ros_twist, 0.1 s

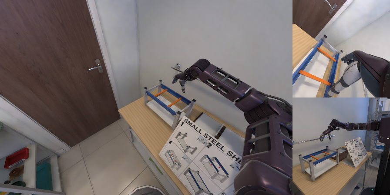R 590 -304 302, 10 -16 -98, 97 25 6, 81, tips 12 -10 103, 18 87 105, 3 89 105, -10 90 102, -24 88 86. Base. Camera 139 -16 662, 73 -13 -67, -18 -98 0

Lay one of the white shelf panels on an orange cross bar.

twist: {linear: {x: -0.011, y: -0.005, z: 0.005}, angular: {x: 0.00, y: 0.00, z: 0.00}}
gripper: {position: 0.081}
thumb: {thumb_x: 0.000, thumb_y: 0.000, thumb_z: 0.000}
index: {index_x: 0.000, index_y: 0.000, index_z: 0.000}
middle: {middle_x: 0.000, middle_y: 0.000, middle_z: 0.000}
ring: {ring_x: 0.000, ring_y: 0.000, ring_z: 0.000}
little: {little_x: 0.000, little_y: 0.000, little_z: 0.000}
cmd_vel: {linear: {x: -0.196, y: -0.074}, angular: {z: 0.28}}
